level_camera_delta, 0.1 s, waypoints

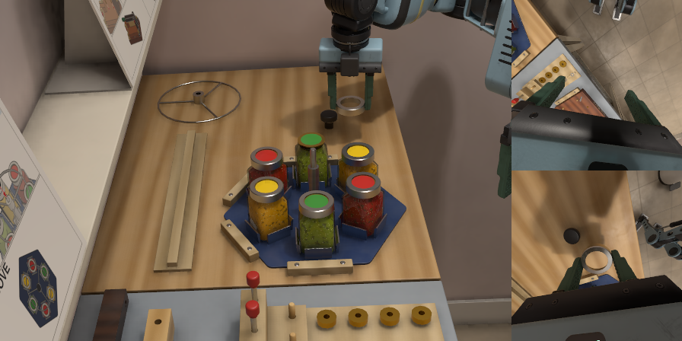R 131 724 1256, 0 100 0, 99 0 -15, 53. L 303 553 695, 0 100 0, 67 0 -74, 110. Base. Camera 805, -4 57 82, 100 6 0

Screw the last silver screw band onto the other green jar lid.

R487488477500456500492 L500500500 B500500500
